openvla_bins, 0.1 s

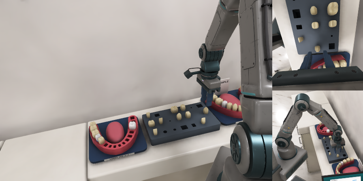R 305 44 872, 11 85 52, -20 -49 85, 33. Base. Camera 627, -11 -85 -52

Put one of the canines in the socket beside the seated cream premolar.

129 132 131 128 128 128 77 128 128 128
